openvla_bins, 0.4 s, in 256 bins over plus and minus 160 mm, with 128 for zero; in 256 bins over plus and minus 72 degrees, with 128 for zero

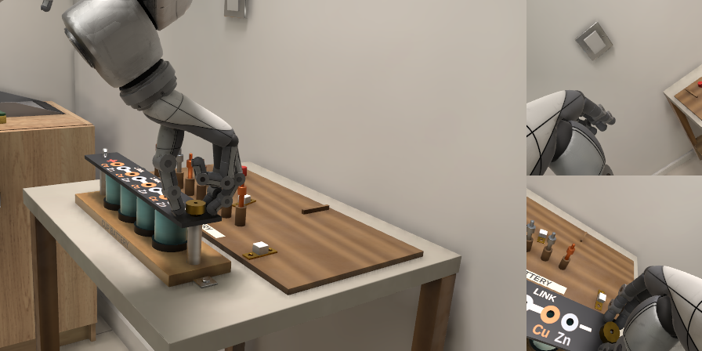R -84 33 741, -7 96 27, 92 -5 39, 25, tips 15 29 134, 26 70 135, 7 70 135, -11 44 71. L -365 -334 1183, -7 96 28, -81 11 -58, 104, tips 9 10 133, 25 -112 135, 6 -113 135, -11 -113 131. Base. Camera 343, 7 -96 -28

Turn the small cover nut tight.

128 128 127 130 106 121 40 129 133 127 128 126 128 128 126 128 128 128 129 128 128 128 128 128 128 255 128 128 128 128 128 128 128 128 128 128 128 128 128 128 128
